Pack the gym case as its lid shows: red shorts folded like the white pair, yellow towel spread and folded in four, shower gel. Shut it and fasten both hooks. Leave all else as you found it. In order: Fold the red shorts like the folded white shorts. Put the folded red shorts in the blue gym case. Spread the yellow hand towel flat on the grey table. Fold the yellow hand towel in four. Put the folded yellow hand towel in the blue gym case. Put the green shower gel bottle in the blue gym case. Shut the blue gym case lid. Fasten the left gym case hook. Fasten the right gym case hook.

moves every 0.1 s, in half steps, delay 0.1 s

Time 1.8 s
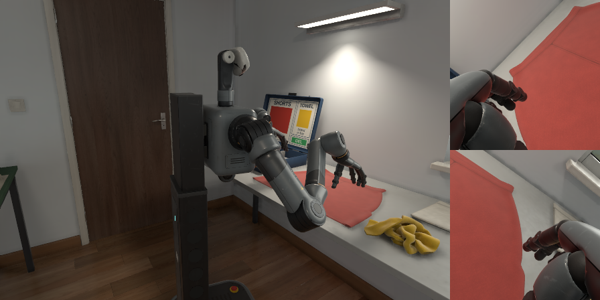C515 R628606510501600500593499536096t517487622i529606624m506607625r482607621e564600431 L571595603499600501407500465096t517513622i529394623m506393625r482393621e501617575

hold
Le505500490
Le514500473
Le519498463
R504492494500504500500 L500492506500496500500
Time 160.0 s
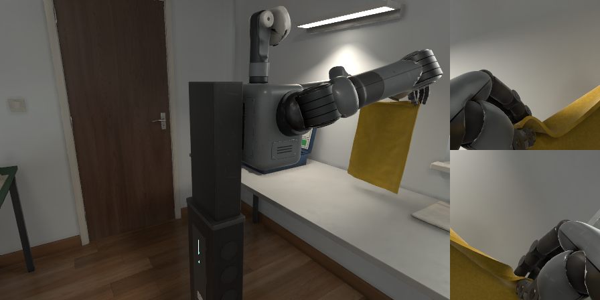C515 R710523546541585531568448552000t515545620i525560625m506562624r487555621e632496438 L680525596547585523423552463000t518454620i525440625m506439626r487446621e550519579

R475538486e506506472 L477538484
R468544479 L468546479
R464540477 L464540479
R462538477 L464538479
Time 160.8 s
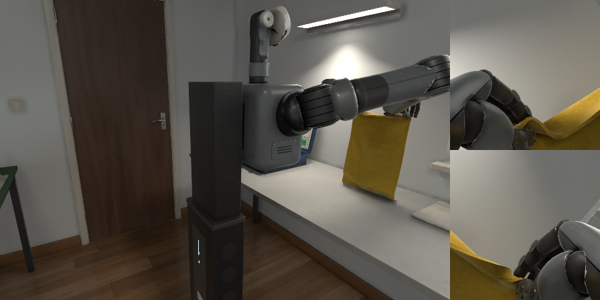C515 R698538539542585531568448552000t515545620i525560625m506562624r487555621e634500425 L668540588547585523423553463000t518454620i525440625m506439626r487446621e538526585

R464540479e502512476 L464540479
R464538477e500508474 L466540479
R464540477 L466540479
R466540479 L465540481
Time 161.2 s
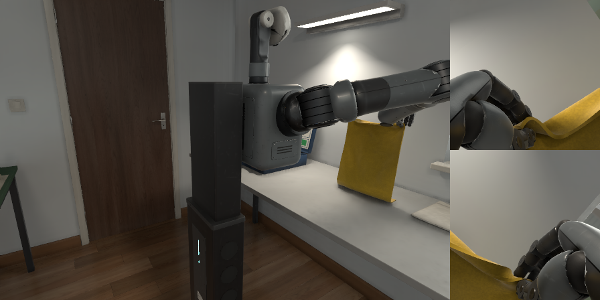C515 R691547534542585532568448552000t515545620i525560625m506562624r487555621e635503419 L660549584547585523423553463000t518454620i525440625m506439626r487446621e531531587

R466540479 L466542479e471512506
R466540479500500500500 L466542479
R466540477 L466540479
R466540477 L465540481
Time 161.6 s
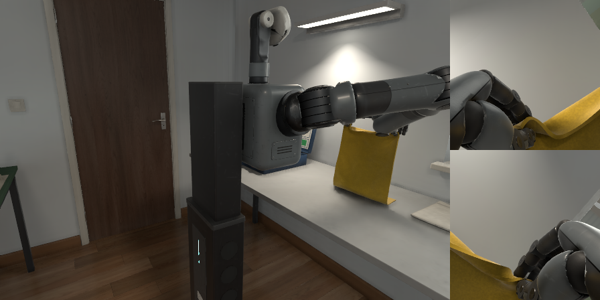C515 R683556530542585532568448552000t515545620i525560625m506562624r487555621e635507414 L653558579547585522423552463000t518454620i525440625m506439626r487446621e525534588

R466540479e499512486 L465538481
R466540479 L466540479
R466538479 L466540479
R466540477 L466540479
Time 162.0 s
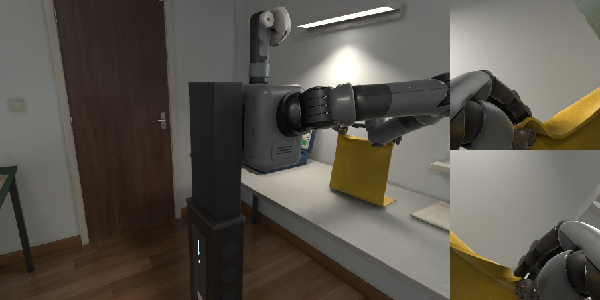C515 R675566525542585532568448552000t515545620i525560625m506562624r487555621e635512409 L644568574547585522423552463000t518454620i525440625m506439626r487446621e518540589

R466540477 L465540481500498500500e478512498
R466542477 L466540479
R466542479 L466542479
R464540479 L465542481
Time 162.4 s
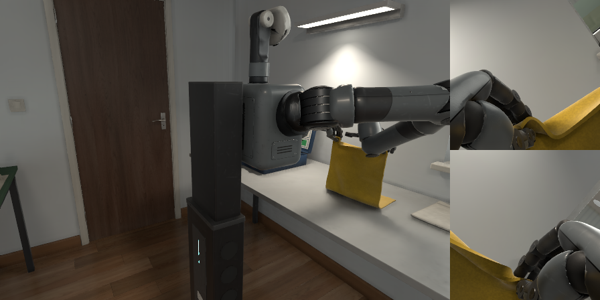C515 R667575520542585532568448552000t515545620i525560625m506562624r487555621e635516407 L636576569547585523424552462000t518454620i525440625m506439626r487446621e513543588

R466538479e499514494 L466540479
R466540477e499516494 L466540479
R466540479e500518494 L466540479
R466540479 L466540479
